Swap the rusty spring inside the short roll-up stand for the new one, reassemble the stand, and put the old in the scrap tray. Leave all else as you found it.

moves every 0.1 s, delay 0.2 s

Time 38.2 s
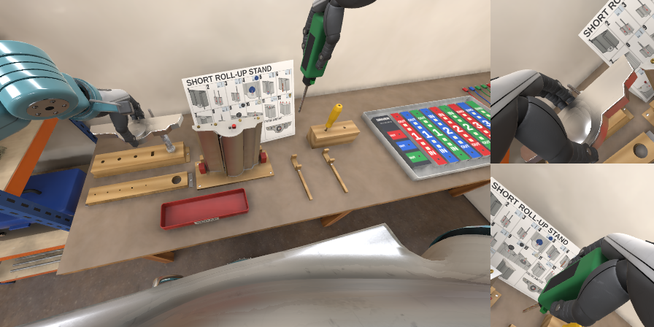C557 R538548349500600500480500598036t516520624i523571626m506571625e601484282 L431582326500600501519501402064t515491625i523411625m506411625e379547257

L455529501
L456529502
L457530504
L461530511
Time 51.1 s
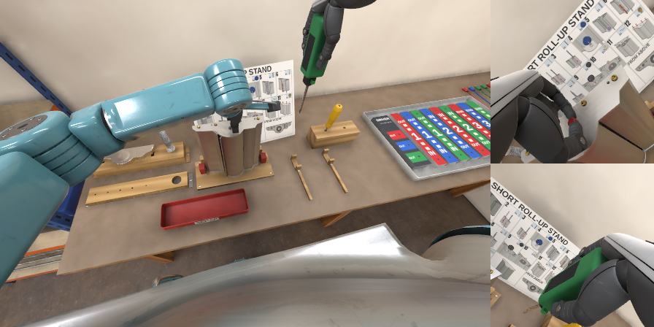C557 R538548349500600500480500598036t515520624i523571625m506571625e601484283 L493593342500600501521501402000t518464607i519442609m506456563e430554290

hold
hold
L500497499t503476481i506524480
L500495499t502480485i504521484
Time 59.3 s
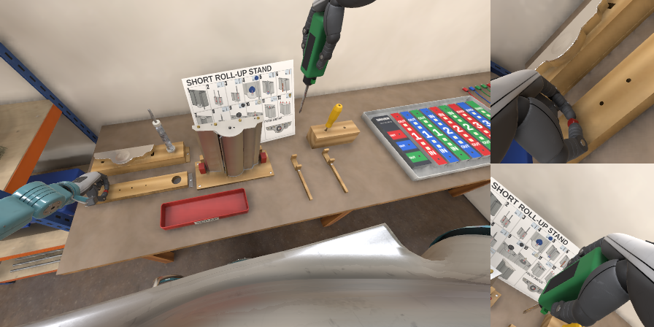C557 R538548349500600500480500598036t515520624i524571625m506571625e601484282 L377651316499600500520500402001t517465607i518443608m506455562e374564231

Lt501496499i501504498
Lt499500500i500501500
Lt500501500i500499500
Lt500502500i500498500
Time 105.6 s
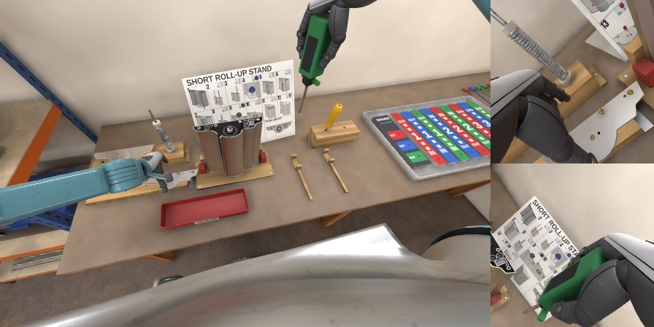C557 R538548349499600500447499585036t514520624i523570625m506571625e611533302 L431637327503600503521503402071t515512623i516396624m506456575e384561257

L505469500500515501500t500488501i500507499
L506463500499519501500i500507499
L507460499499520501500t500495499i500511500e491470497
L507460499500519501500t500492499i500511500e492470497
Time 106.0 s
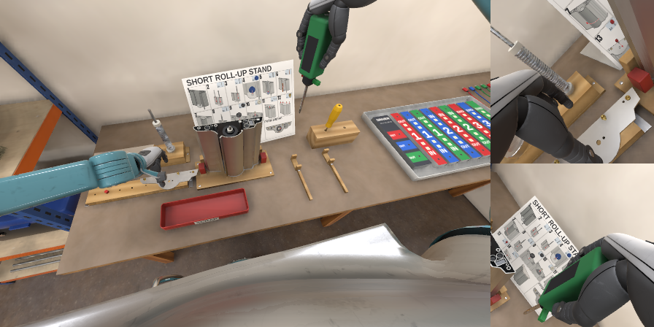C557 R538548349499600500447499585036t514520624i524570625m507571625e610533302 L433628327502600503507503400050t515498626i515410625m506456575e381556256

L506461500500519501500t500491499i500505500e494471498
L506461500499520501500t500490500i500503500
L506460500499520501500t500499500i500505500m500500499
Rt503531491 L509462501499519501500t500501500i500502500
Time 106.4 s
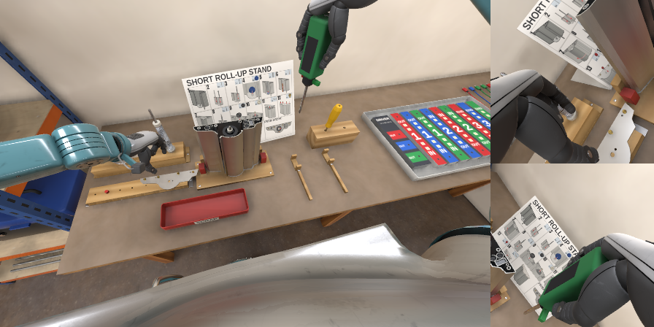C557 R538549349500600500447500585036t513520624i524570625m507571625e611534302 L436611327501600502478502402036t515490624i515421625m506456575e378543255

L514465503499519500500t500501500
L521469505499520500500t500494500i500504500
L527473508500520500500t500498500i500499500m500500501
L532477510500520500500t500497500
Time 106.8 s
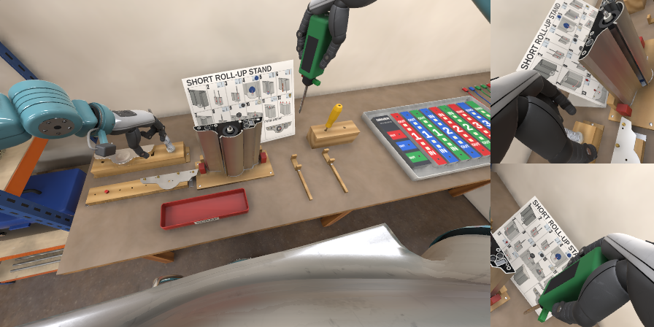C557 R538548349499600500447499585036t514520624i524570625m507571625e611533302 L440595328500600501451501413033t515488624i515423625m506456574e378534255

L535481510500519500500e520493526
L536487510500519500500e523495527
L537493510500520500500
L537497509500520500500
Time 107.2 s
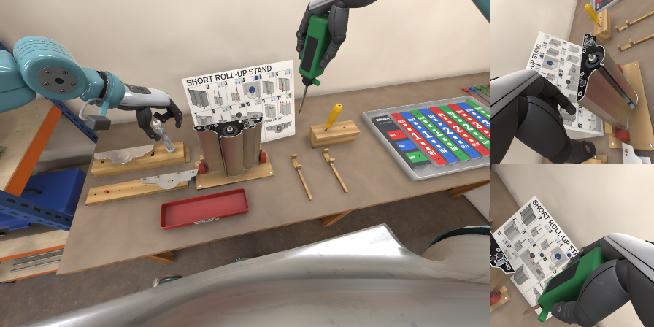C557 R538549349500600500447499585036t514520624i524570625m507571625e610533302 L453584331500600500428500431030t515484624i515423625m506457574e384529265

L538500509500519500500
Rt504531491 L539501510500518500500
L539504511500517500500
L537509511501514500500e535508521
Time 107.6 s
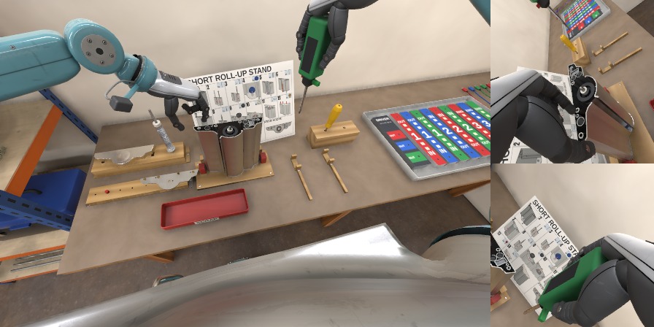C557 R538549349500600500447500585036t514520624i524570625m507571625e611534302 L469583336500600500411500455029t515484624i515423625m506457575e396532277

L533514509501509500500
L526518507501505500500
L517520505
L508520503
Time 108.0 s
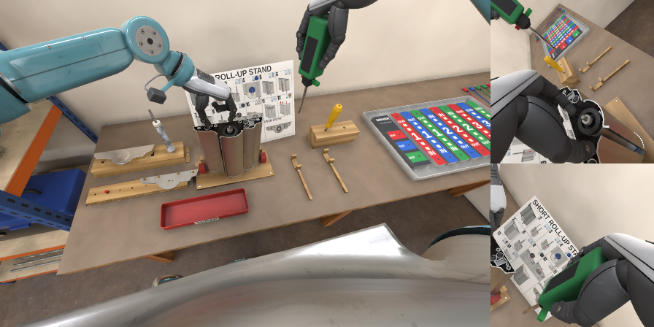C557 R538549349500600500447500585036t515520624i524570625m507571625e610534302 L485586340500600500403500474029t515484624i515422625m506457575e411535286

L502518501
L500514500
L500510500
L500505500
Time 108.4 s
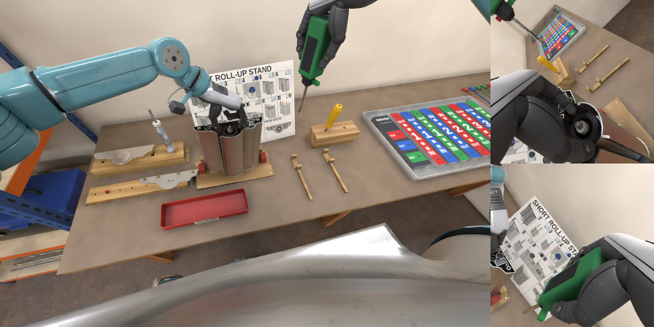C557 R538549349499600500447499585036t515520624i524570625m507571625e611534302 L490595342500600500403500476029t515484624i515422625m506457575e416541288

hold
L500502499499500500500
hold
hold
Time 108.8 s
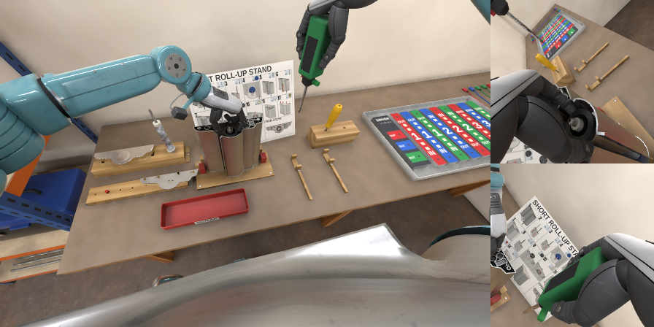C557 R538549349499600500447499585036t515520624i524570625m507571625e611534302 L490597342500600501403501476028t515483624i515424625m506457575e416542288

Lt500496500i500505500
hold
Lt500496500i500505500
L500500500t501495499i501505499m500500499
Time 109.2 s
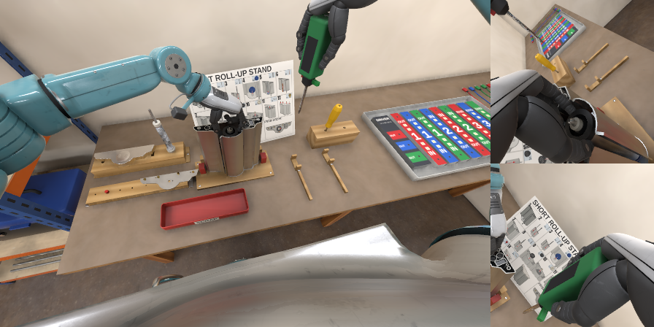C557 R538549349499600500447499585036t515520624i524570625m507571625e611534302 L490597342501600500403501476026t515482624i515425625m506457575e416542288

Lt501487498i501513498m500500497
Lt502480495i502519495
L500499500m500500497
L500498500t502479495i503520495m500500497
L500495500m500500497
L500492500m500500497
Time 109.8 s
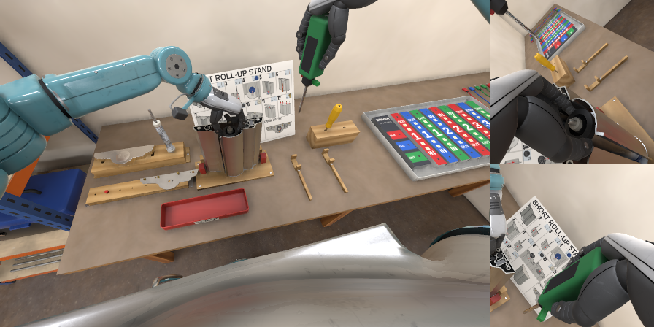C557 R538549349499600500447499585036t515520624i524570625m507571625e611534302 L490597342500600500403500476023t515480624i515427625m506456571e416542288

L499490500
L499489499m500500497
L499487499e497490499
L498486499m500500497e497489499
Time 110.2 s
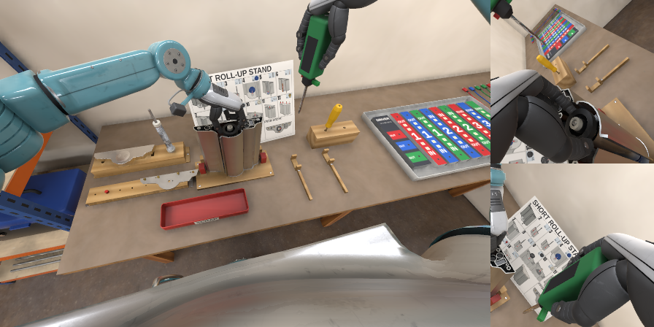C557 R538549349499600500447499585036t515520624i524570625m507571625e611534302 L490594342500600500403500476023t515480624i516427625m506456568e416541288

L497485499e497490499
L496483499m500499498
L497484499
L498486499
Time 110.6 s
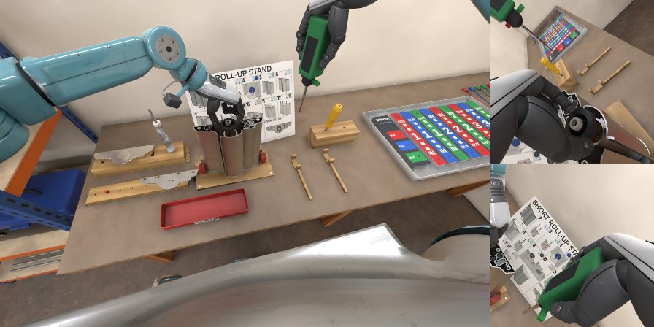C557 R538549349499600500447499585036t515520624i524570625m507571625e611534302 L489588341500600500403500476023t515480624i516427625m506456564e415537288

L499490499
hold
hold
hold
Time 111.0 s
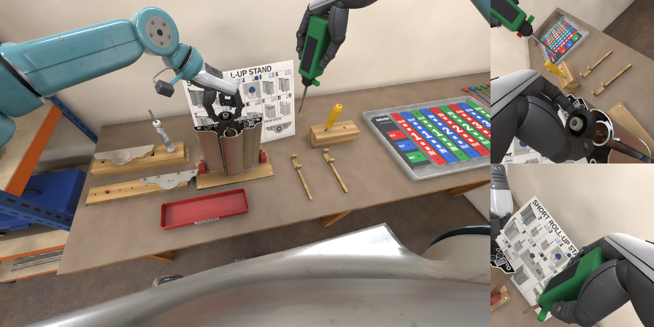C557 R538549349499600500447499585036t515520624i524570625m507571625e611534302 L488583341500600500403500476023t515480624i516427625m506455563e414534287

L489500497
L477500493
L463500489501500499500
L454500487e462502478
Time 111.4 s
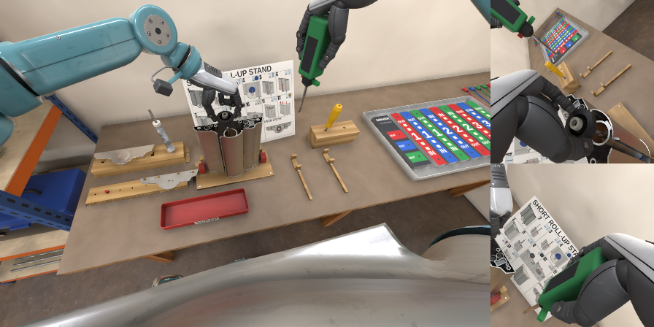C557 R538549349499600500447499585036t515520624i524570625m507571625e610534302 L486582341500600500403500476023t515480624i516427625m506455563e412534286

Rt504532490i497484495m499484493 L449500486500500498500e461501474
L449500485
L450503485500500499500
L451506487
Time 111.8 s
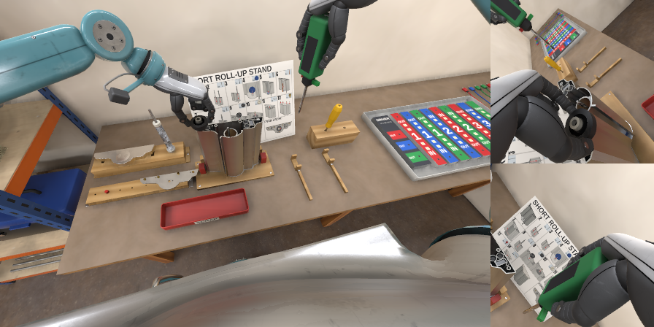C557 R538549349499600500447499585036t515520624i524571625m506571625e611534302 L468582336502600501403502476023t515480624i516427625m506455563e397535277

L452512488
L454518490500500500500e480508475
L455524491e484510478
L456527492e487511480
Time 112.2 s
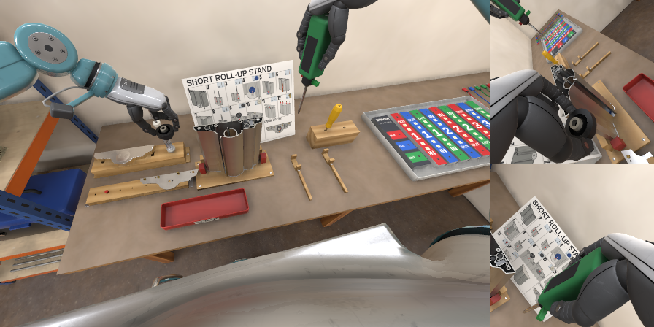C557 R538549349499600500447499585036t516520624i523571625m506571625e611534302 L447585330503600502403504476023t515480624i516427625m506455563e385539265

Rt502532491i499484496 L456528492e489511481
L456528492e491510483
L456528492e493510485
L457528492e495510488
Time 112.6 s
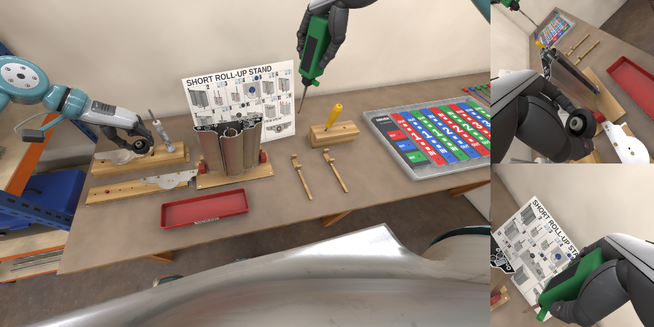C557 R538549349499600500447499585036t516520624i523571625m506571625e611534302 L428596326504600502403504476023t515480624i516427625m506455563e378543256

L458529492
L460531493
L465535494
L471540496
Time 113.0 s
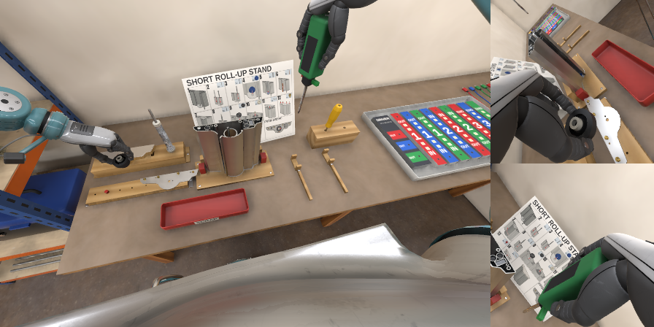C557 R538549349499600500447499585036t516520624i523571625m506571625e611534302 L409609322504600502403504476023t515480624i516427625m506455563e376548250

Rt501531490m500484494 L478544498
L483545498
L489541499e514518513
L492535499
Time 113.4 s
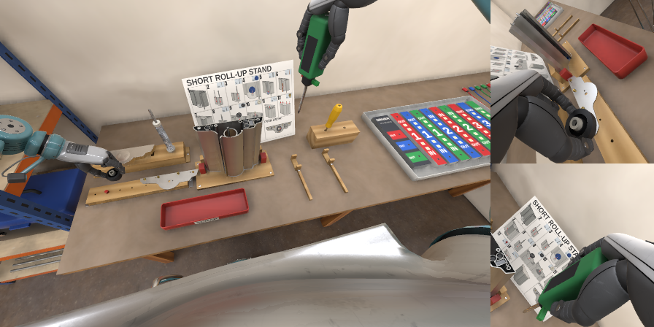C557 R538549349499600500447499585036t515520624i523571625m506571625e611533302 L396626320504600502403504476023t515480624i516427625m506455563e379556251

L496526500
L499519500
L500511500
L500506500t503480496i501520495m500499499
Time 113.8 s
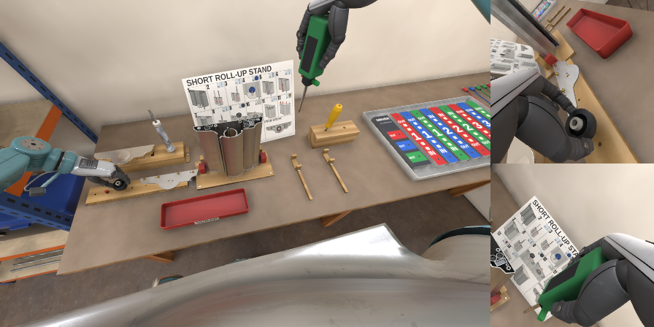C557 R538549349499600500447499585036t515520624i523571625m507571625e611534302 L392641320504600502403504476023t515480624i516427625m506455563e385564257

hold
hold
hold
Lt501484497i502515497
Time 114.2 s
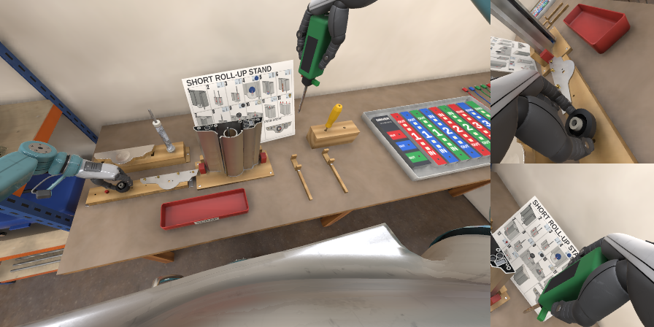C557 R538549349499600500447499585036t515520624i523571625m507571625e610534302 L392644320503600502403504476024t516480624i515427625m506455563e387566258

Lt500495499i501505499
Lt500501500i500499500
Lt500501500i500499500
Lt500502500i500499500
Lt500502500i500498500
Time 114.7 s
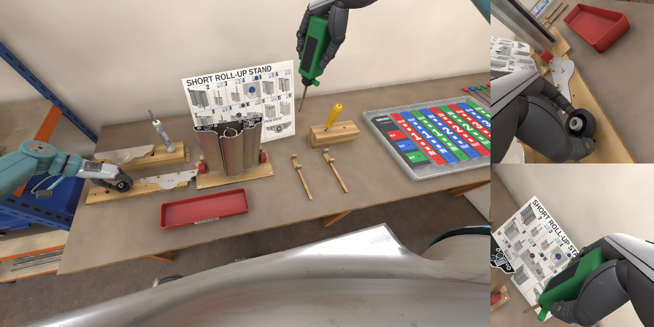C557 R538549349499600500447499585036t515520624i523571625m507571625e611534302 L392644320503600502403504476026t516481624i514426625m506454562e386565258

Lt500506500i501495500m500501502
Li501494500m500502506
Lt499504500m500502507
Lm500501507
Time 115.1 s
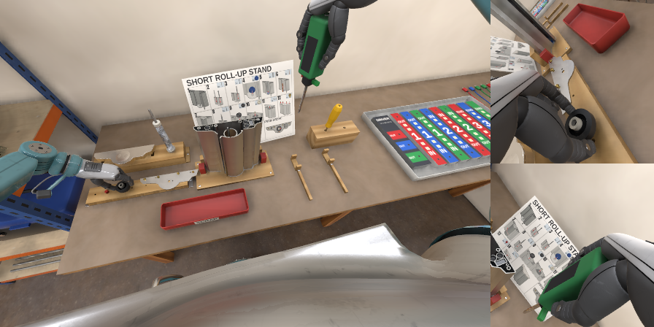C557 R538549349499600500447499585036t515520624i523571625m507571625e611534302 L392644320503600502403504476030t516484624i514423625m506455563e387566258

L500499500m500500506
L500495500
L500489500
L500481500m500500501
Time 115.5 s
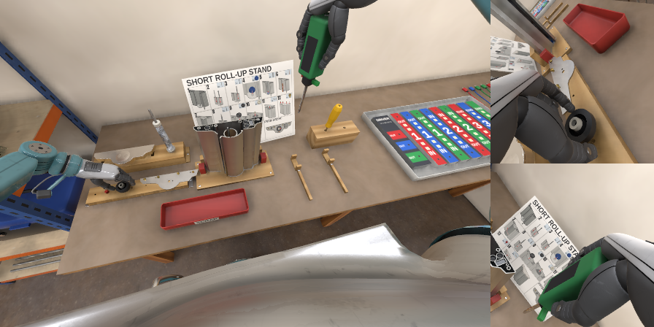C557 R538549349499600500447499585036t515520624i523571625m507571625e611534302 L392644320503600502403504476035t516488624i515419625m506457572e386566258

L500477500
L499479500
L500485499
L500492500
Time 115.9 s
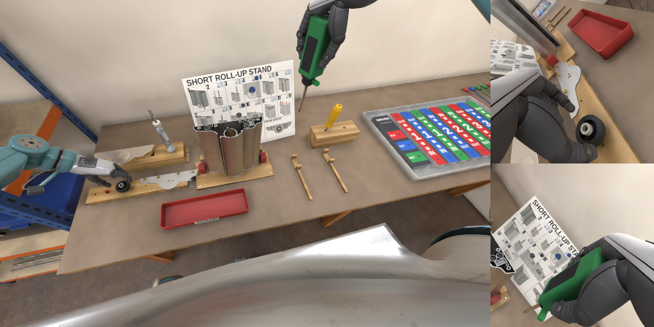C557 R538549349499600500447499585036t515520624i523571625m507571625e611534302 L392637320503600502403503476035t515488624i515419625m506457574e383562255

hold
hold
hold
Li500499500m500500501
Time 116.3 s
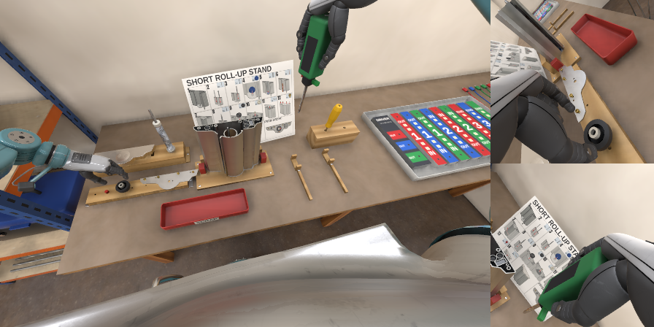C557 R538549349499600500447499585036t515520624i523571625m507571625e611534302 L392633320503600502403504476035t515488624i515419625m506457574e381560254

Lt500506501i502493501m500499512
Lt500514501i505484501m499486534
Lt500520499i506480499m499456546
Lt500518498i507484498m501442536
Lm502452516
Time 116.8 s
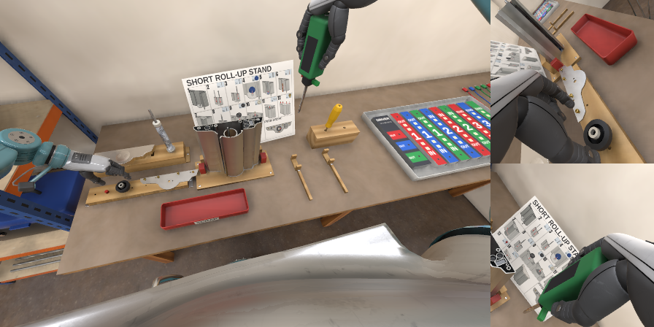C557 R538549349499600500447499585036t515520624i523571625m507571625e611534302 L392633320503600502403504476054t515498625i518407626m505451599e381560254

Lm501475502
hold
hold
L508494501501500500500t500491501i500507501m500505500
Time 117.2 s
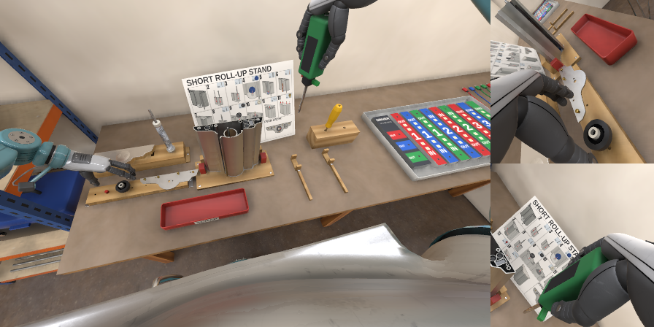C557 R538549349499600500447499585036t515520624i523571625m507571625e611534302 L392633320503600502403504476096t515512623i524394624m506395626e381560254

L517486502503499501500t500486501i500513501m500511500e490488490
L527478502504498502500t500485501i500514501m500512500
L534473502505498502500t500487500i500511500m500512500
L538471503505498502500t500487500i500511500m500512500
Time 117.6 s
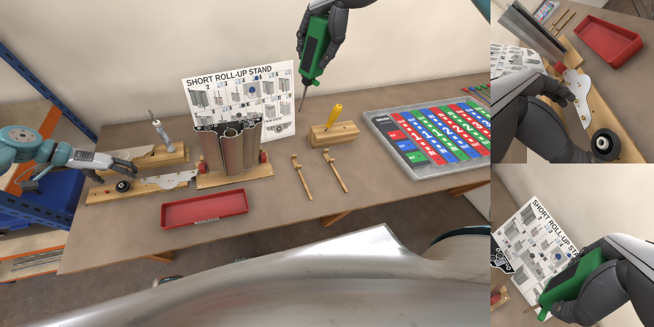C557 R538549349499600500447499585036t515520624i523571625m507571625e611534302 L397629321502600504403503475083t515501624i524405626m506402625e379558252

L538470503505498502500t500486500i500511500m500512500
L538470503506498502500t500487500i500511500m500512500
L538470503506497502500t500490500i500512500m500512500e497485500
L538471503505497502500t500491500i500512500m500512500e499485504
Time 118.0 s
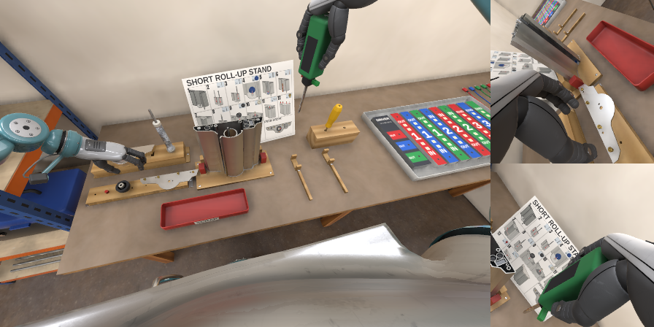C557 R538549349499600500447500585036t515520624i523571625m507571625e611534302 L413617323498599512404501472052t515485624i524419626m506417625e375551247

L538471504505498501500t500491500i500513500m500512500e501486507
L538471504506498501500t500491500i500506500m500511500
L538471504507498502500t500497500i500505500m500505500
L539473505508498503500t500496500m500504500
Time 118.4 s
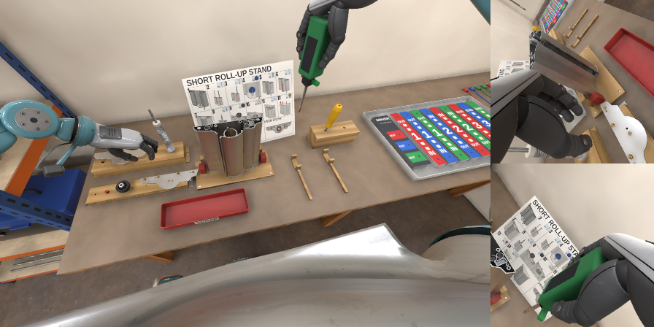C557 R538549349499600500447500585036t515520624i523571625m507571625e611534302 L429604325494598520405501468026t515474625i524434626m506432625e374545248

L540474507510498504500t500497499i500505499m500502499
L540476509512498505500t500499500i500501500m500501500
L540477510514498505500t500499500
L540477511515499505500i500499500
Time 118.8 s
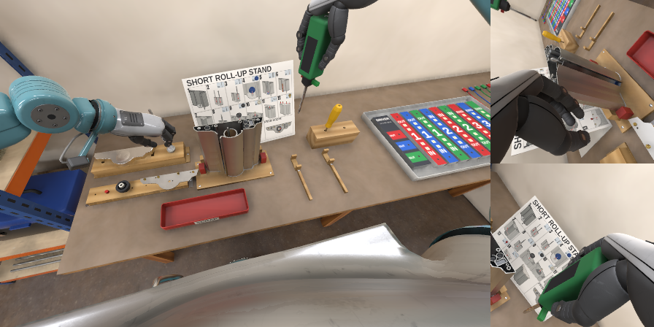C557 R538549349500600500447500585036t515520624i523571625m507571625e611534302 L446592328488594533406500466016t515469624i524439625m506438625e377540254

L540478511515499505500
L539482511513499504500e525497529
L538488511510499503500
L537496510
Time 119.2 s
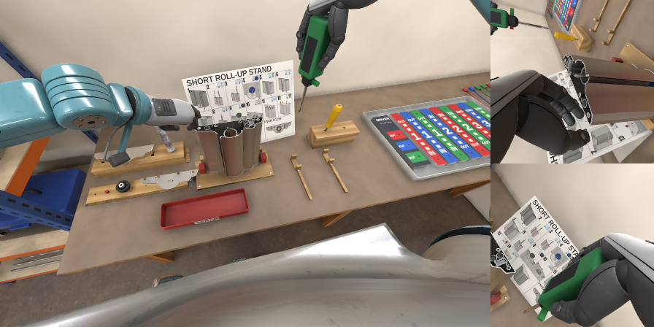C557 R538549349500600500447500585036t515520624i523571625m507571625e611534302 L463582333480583552407500464016t515469624i524438625m506437625e385538266

L537502510502500500500
L537505510501500500500
L535505509
L529505507
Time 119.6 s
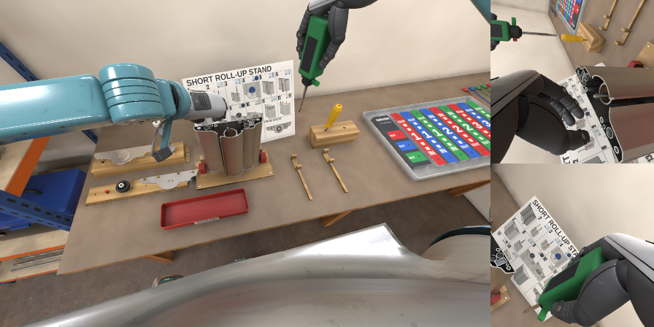C557 R538549349500600500447500585036t515520624i523571625m507571625e611534302 L479581338478579557407500463016t515469624i524438625m506437625e397539277

L521503505
L510502503
L503501501
hold
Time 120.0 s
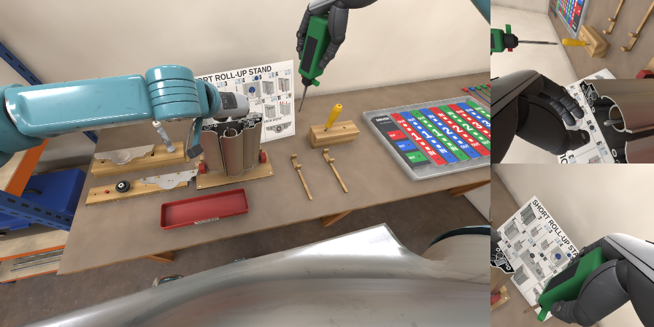C557 R538549349500600500447499585036t515520624i523571625m507571625e610534302 L490583341477579557407500463016t515469624i524438625m506437625e409541284

hold
L498506498e498500499
L496513497
L495518497
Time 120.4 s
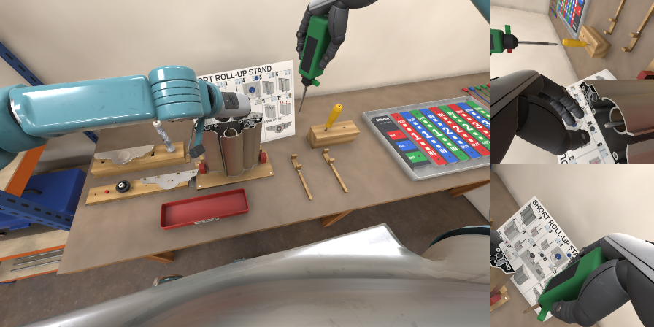C557 R538549349499600500447499585036t515520624i523571625m507571625e611534302 L491583341478579557407500463016t515469624i524438625m506437625e410542285

L496521497
L497519498
L499516499
L500512500
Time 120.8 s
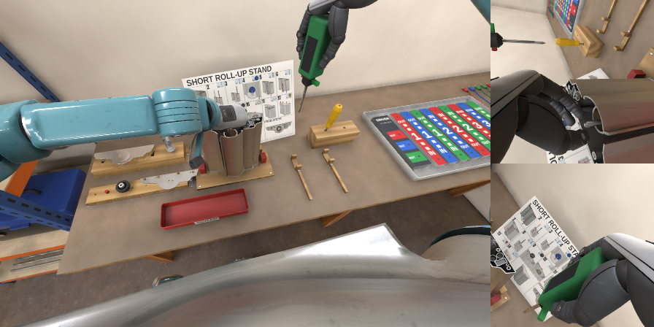C557 R538549349499600500447499585036t515520624i523571625m507571625e611534302 L489591340478579557407500463016t515469624i524438625m506437625e408545284

L500509500
hold
hold
hold
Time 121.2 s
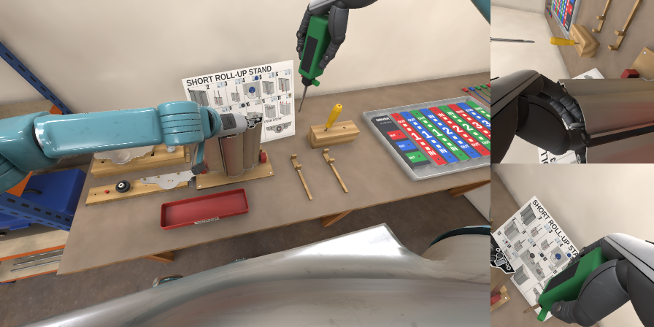C557 R538549349499600500447499585036t515520624i523571625m507571625e611534302 L489596340478579557407500463016t515469624i524438625m506437625e408549283

Rt501531491 Lt500495500i500505500m500505500
hold
Lt500495500i500505500m500505500
Lt500495500i500505500m500506500
Lt500496500i500505500m500505500
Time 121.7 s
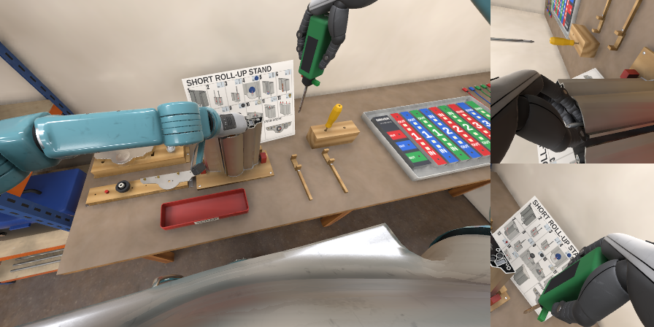C557 R538549349499600500447499585036t514520624i523571625m507571625e611534302 L489596340478579557407500463008t515465624i524442625m506441626e408549283

Lt500495500i500506500m500506500
Lt500497499i499502499m500502499
Lt500493497i499502498m500503497
Lt501492497
